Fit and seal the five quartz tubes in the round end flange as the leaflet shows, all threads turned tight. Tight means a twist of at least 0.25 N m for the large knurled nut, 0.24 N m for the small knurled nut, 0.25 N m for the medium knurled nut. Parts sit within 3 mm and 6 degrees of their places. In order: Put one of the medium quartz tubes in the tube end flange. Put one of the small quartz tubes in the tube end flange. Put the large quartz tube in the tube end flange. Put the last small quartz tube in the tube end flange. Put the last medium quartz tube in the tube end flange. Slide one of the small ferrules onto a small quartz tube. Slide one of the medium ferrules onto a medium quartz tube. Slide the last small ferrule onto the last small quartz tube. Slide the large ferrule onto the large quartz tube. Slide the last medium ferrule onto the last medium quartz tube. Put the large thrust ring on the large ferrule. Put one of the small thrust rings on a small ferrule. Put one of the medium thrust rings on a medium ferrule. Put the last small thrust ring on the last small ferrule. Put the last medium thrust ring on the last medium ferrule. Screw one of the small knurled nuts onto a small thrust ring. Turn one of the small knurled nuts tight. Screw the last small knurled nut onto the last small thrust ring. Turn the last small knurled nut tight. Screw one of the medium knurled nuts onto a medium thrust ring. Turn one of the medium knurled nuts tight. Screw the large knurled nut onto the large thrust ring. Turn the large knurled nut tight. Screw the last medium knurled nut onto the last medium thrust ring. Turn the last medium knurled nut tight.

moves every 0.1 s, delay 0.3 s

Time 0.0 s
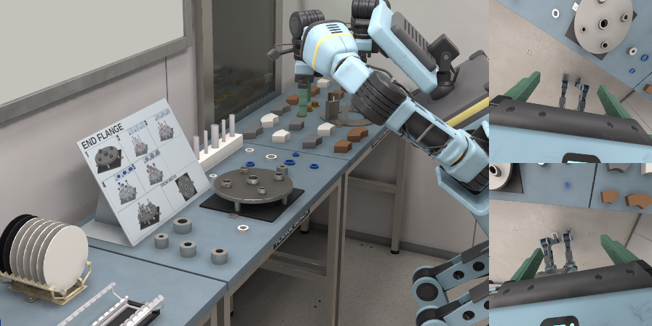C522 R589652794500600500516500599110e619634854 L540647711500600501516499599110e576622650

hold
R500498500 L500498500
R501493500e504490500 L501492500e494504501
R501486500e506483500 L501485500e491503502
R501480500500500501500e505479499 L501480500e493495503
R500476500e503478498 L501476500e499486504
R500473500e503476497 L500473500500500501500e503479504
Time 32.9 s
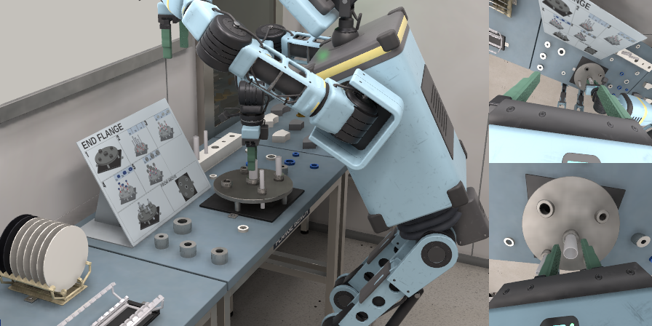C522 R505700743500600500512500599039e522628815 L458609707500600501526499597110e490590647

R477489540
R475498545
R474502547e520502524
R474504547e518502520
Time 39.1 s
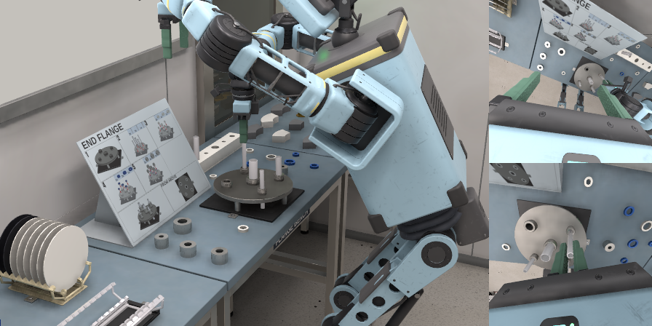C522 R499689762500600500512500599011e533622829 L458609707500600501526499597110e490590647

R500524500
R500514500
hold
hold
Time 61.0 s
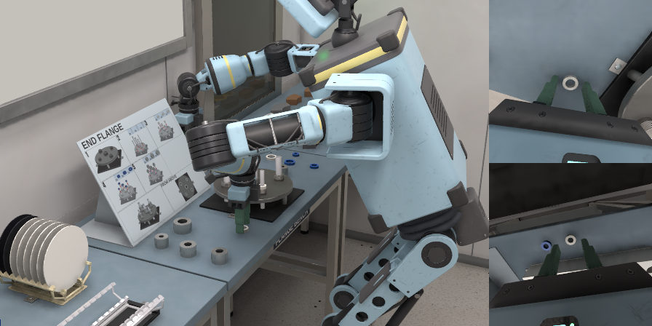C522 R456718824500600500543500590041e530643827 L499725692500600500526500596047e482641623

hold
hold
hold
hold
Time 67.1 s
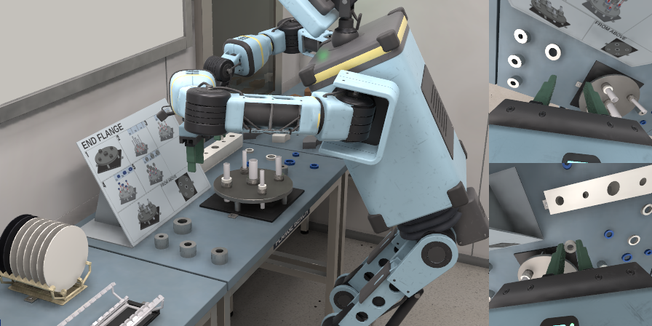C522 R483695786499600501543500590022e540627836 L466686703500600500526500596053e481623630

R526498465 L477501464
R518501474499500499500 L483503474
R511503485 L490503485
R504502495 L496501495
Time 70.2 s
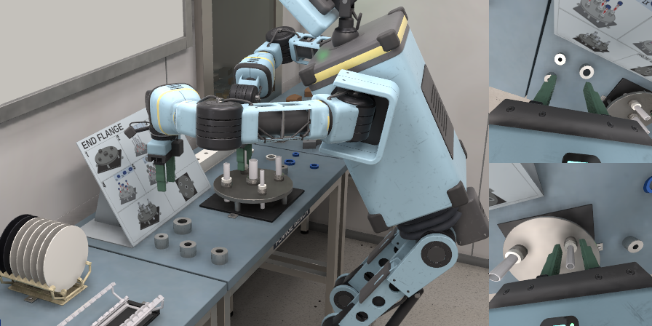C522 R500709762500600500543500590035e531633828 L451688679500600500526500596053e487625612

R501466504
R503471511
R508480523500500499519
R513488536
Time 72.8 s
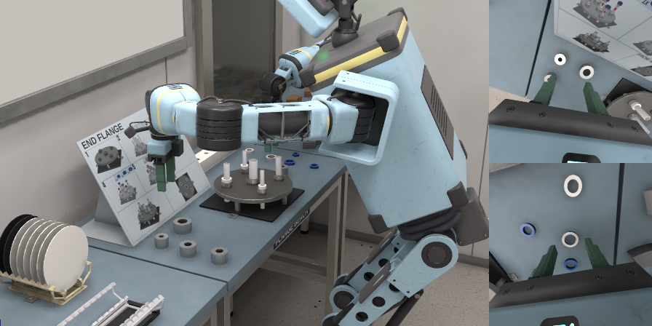C522 R523718824500600500543500590054e587635856 L451688679500600500526500596053e487625612

R500511500
hold
hold
R500500500500500500476
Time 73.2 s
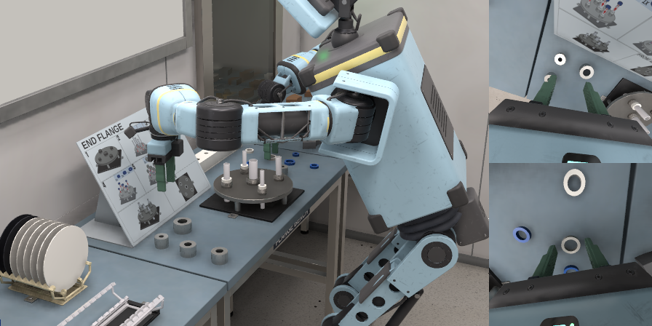C522 R523725824500600500543500590054e584637856 L451688679500600500526500596053e487625612

hold
hold
hold
hold
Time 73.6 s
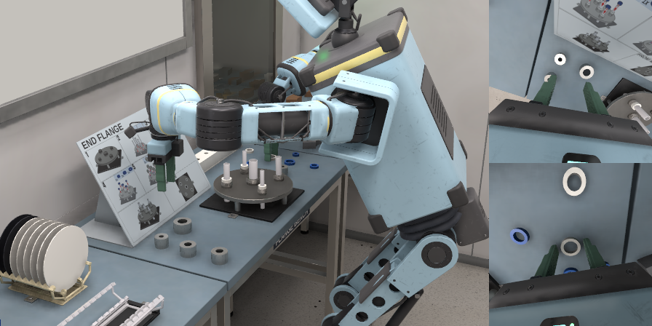C522 R523726824500600500543499590041e584638856 L451688679500600500526500596053e487625612

R500500500500500500494
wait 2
R500493498
R499486493
R497481482
R494479471
R492476463e476492496
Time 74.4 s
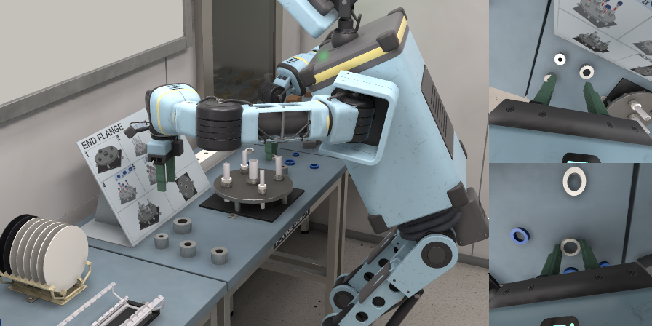C522 R523725823500600500543500590035e584638856 L451688679500600500526500596053e487625612

R492474459e471491494
R492473457e469489493
R492474457e465489490
R491473457e463488487
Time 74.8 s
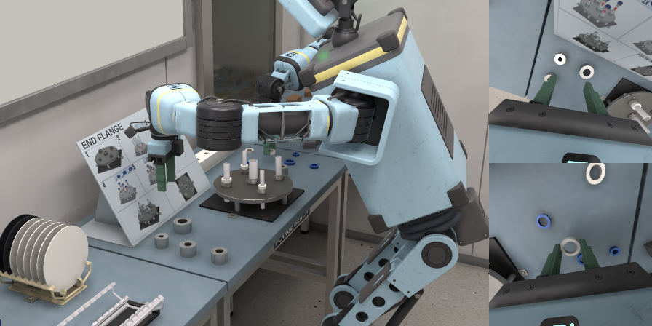C522 R520716812500600501543499590035e578635855 L451688679500600500526500596053e487625612

R492475457e463488485
R491475455e460487480
R491478455e459488476
R490480454e460487474
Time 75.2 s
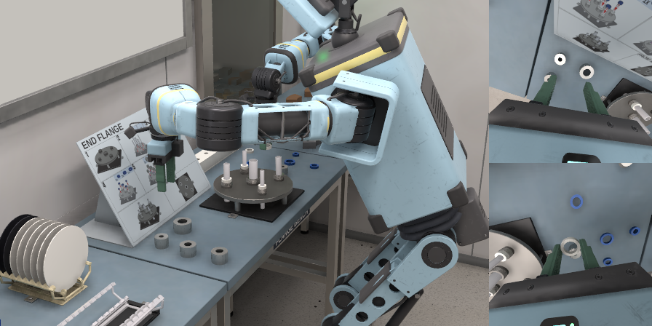C522 R516704793500600501543500590035e563630851 L451688679500600500526500596053e487625612

R490484453e460490470
R490488453500500499500e461492467
R490491452e462493462
R490497453e466497462
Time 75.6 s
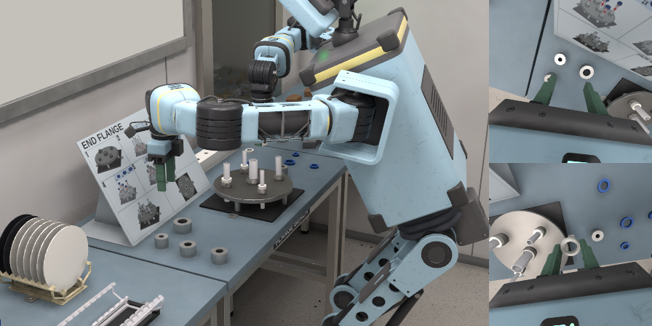C522 R512694773499600500543500590035e545625841 L451688679500600500526500596053e487625612

R492503457e471501463
R494508468
R496510481
R498508492
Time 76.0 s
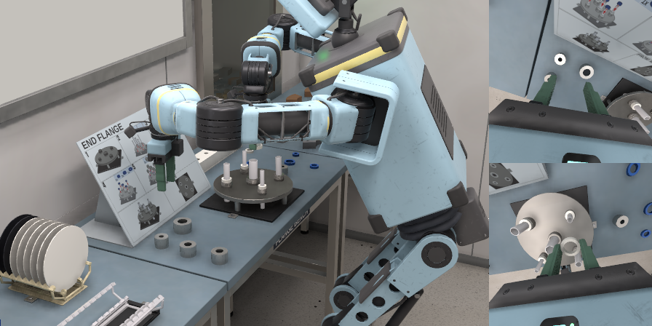C522 R507690752500600501543499590035e529622824 L451688679500600500526500596053e487625612

hold
R500500500
hold
hold
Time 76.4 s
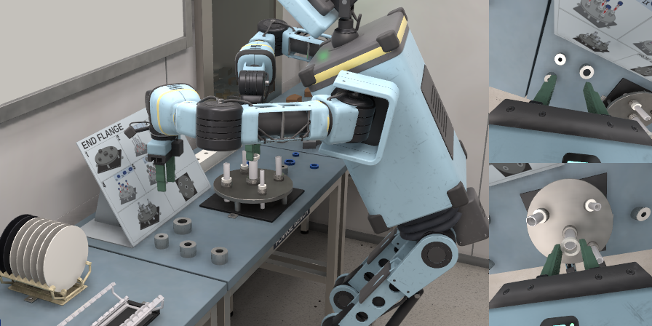C522 R506694743500600500543500590035e522624816 L451688679500600500526500596053e487625612

hold
R500501500
R500502500
R500504500
R499507500
R499511500
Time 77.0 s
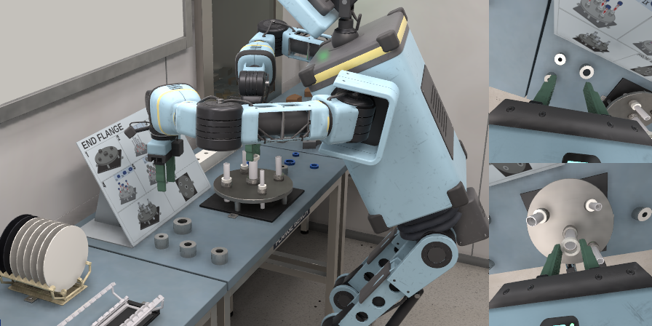C522 R506694743500600500543500590035e522624816 L451688679500600500526500596053e487625612

R500514500
R500519500
R500523500
R500523500
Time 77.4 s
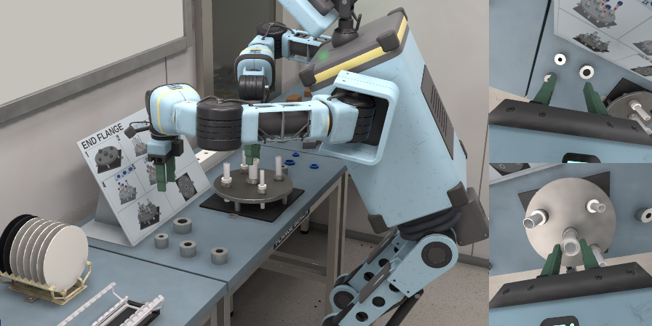C522 R505698742500600500543500590035e522626815 L451688679500600500526500596053e487625612

R500519500
R500510500
R500503500
hold
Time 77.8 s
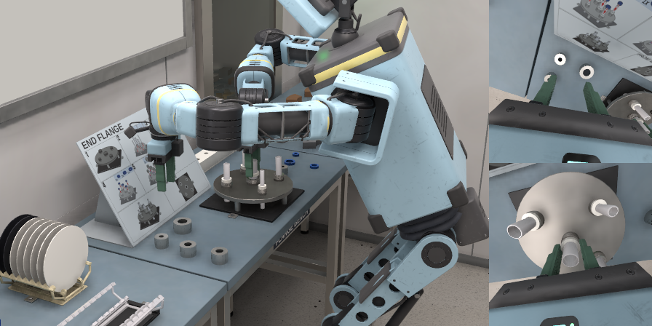C522 R505707743500600500543500590035e521632815 L451688679500600500526500596053e487625612

hold
hold
R501501500500500500513
hold
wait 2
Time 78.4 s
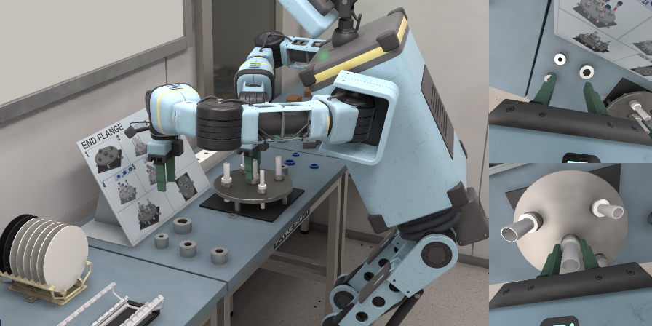C522 R505709743500600500543500590035e521633814 L451688679500600500526500596053e487625612

R500495500
R500486500
R499475500e502482502
R499467500e503477503
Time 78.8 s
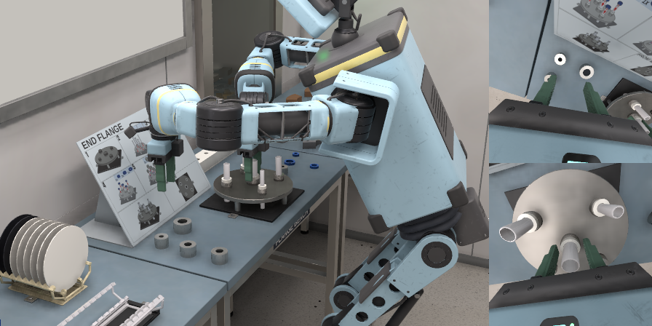C522 R505709743500600500543500590048e521633815 L451688679500600500526500596053e487625612

R500467505e506480507
R500474513e510486514
R499481527e517490523
R500486541e526492533
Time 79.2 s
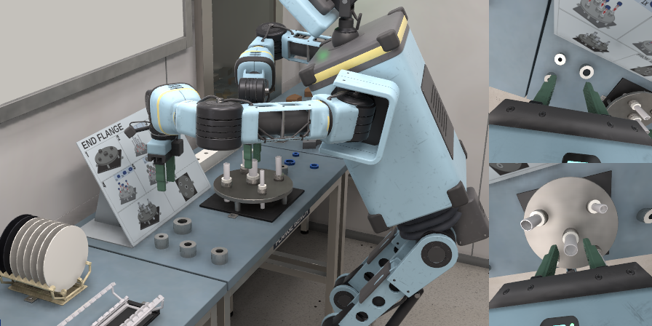C522 R505697743500600500543500590048e522627815 L451688679500600500526500596053e487625612

R500492551e534496540
R499498553e537502540
R499504554e538506536
R499510553500500500500e539508533
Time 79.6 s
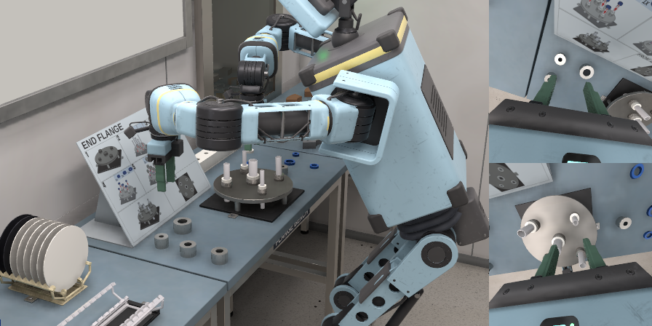C522 R505689756500600500543500590048e529622825 L451688679500600500526500596053e487625612

R499513552e538509528
R499517551e536512524
R499519550e532511518
R499521550e532510516
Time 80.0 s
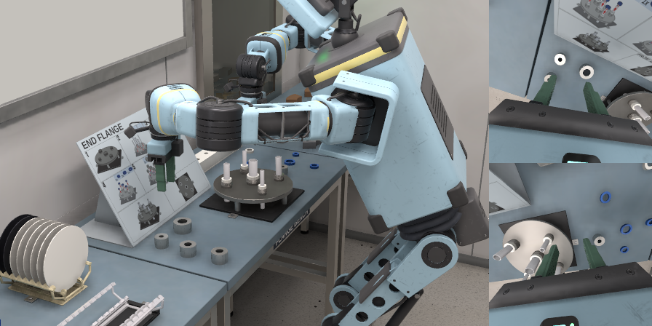C522 R505692780500600500543500590048e546624841 L451688679500600500526500596053e487625612

R499521550500500501500e530509513
R499522550
R499519550
R498517550
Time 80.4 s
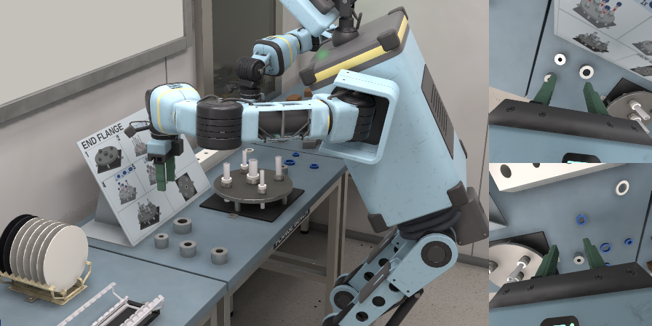C522 R505700802500600500543500590048e561629850 L451688679500600500526500596053e488624612

R499519549
R499520548
R499519539501500501500e508504502
R499518525e501502500
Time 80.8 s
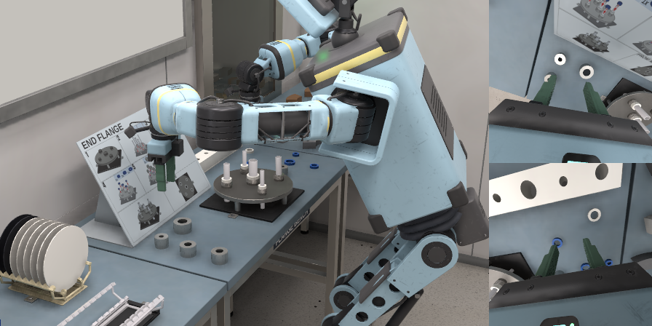C522 R505709824500600499543501590048e572633854 L451688679500600500526500596053e487625612

R499512513
R500505504
hold
R500500500
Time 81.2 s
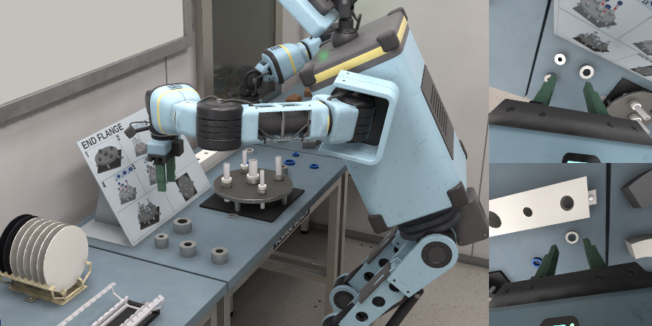C522 R505717839500600500543500590048e576635855 L451688679500600500526500596053e487625612

hold
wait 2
R500508499
R499516499
R499519500
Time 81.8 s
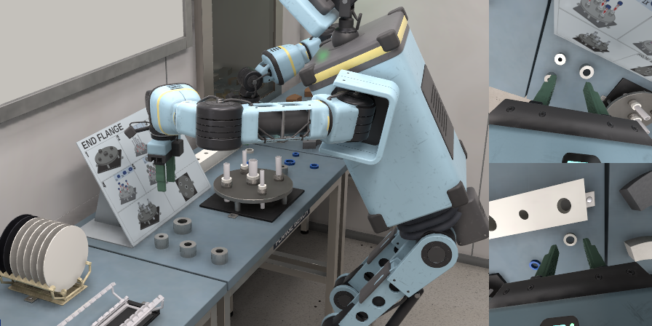C522 R505718839500600500543500590048e576635854 L451688679500600500526500596053e487625612

R500517500
R501511500
R500504500
hold
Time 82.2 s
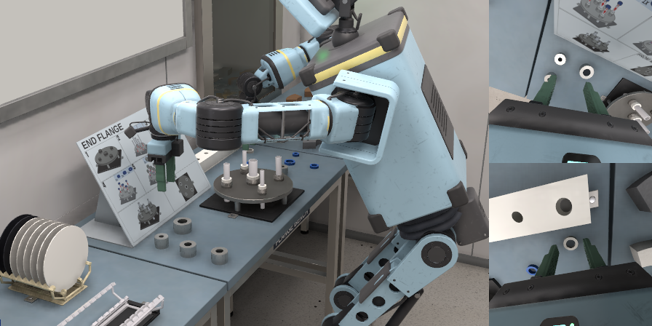C522 R505723839500600500543500590048e574637854 L451688679500600500526500596053e487625612

R500499500500500500475
hold
R500500500
hold
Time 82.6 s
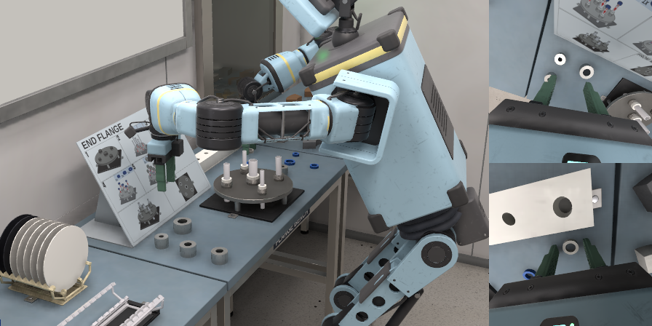C522 R505726839500600500543500590048e573638854 L451688679500600500526500596053e487625612

hold
R500500500500500500495
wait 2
R500491498
R501482493
R505476479
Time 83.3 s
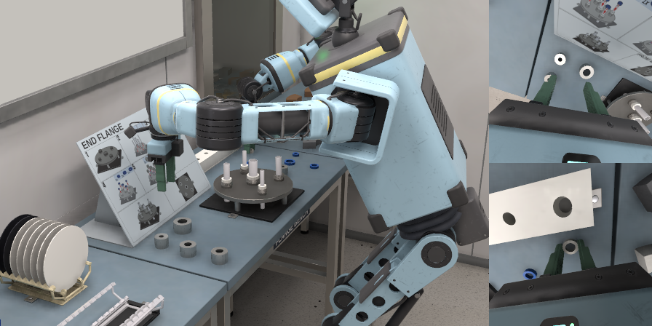C522 R505726839500600500543500590028e573638854 L451688679500600500526500596053e487625612

R509476465500500499500
R510476456
R511478452e492491498
R511479450
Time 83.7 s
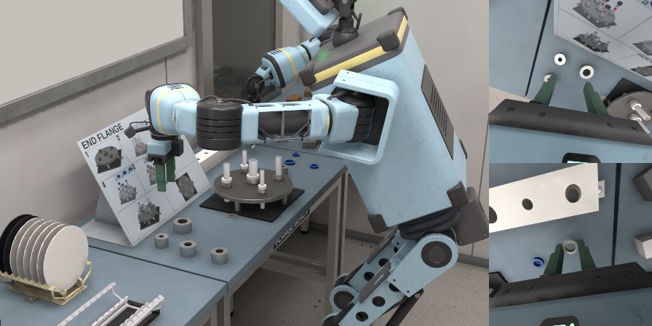C522 R507718833499600500543500590028e575636854 L451688679500600500526500596053e487625612

R511480450
R511479451
R511479452
R511479452e474490490
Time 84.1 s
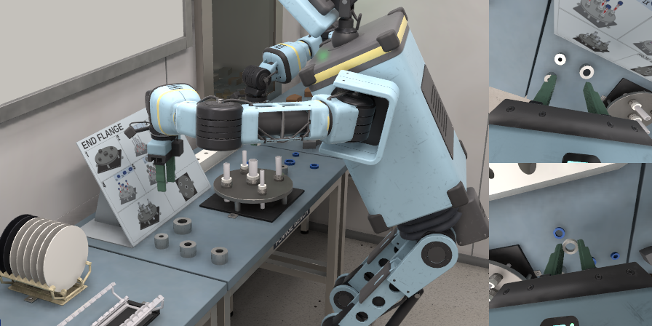C522 R511709812500600501543500590028e573633854 L451688679500600500526500596053e487625612

R511480451500500499500e469487488
R511482451e465488483
R512485450e462490479
R511487449e460491475
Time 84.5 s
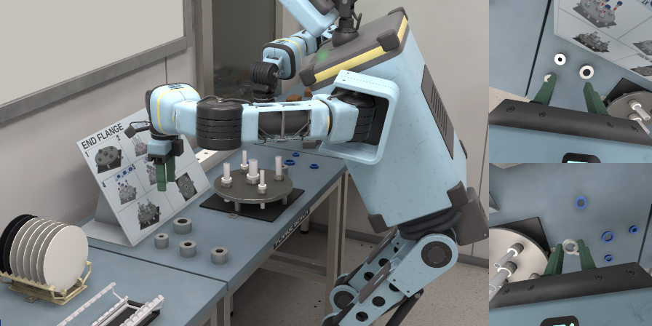C522 R515699791499600501543500590028e563630851 L451688679500600500526500596053e487625612

R512492448499500499500e457495468
R511496450e459495466
R510500454
R508502464
